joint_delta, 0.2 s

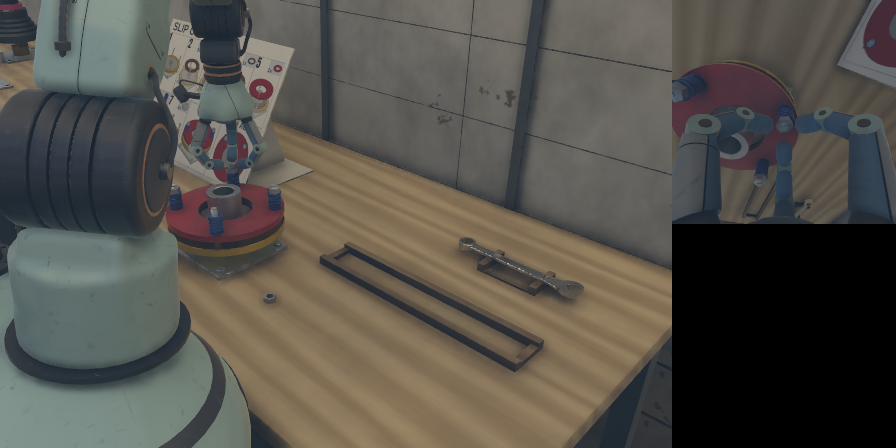R joints -43 30 106 -8 39 59, 341 330 117, 0 0 -100, 99 -17 0, 27, tips 0 -21 132, 19 11 132, -18 11 132. Torso joints 285. Base. Camera -217 -504 544, 61 63 -48, 72 -70 0

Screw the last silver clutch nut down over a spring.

R513444543490489514509t500495500i504502500m496502500 B500500500
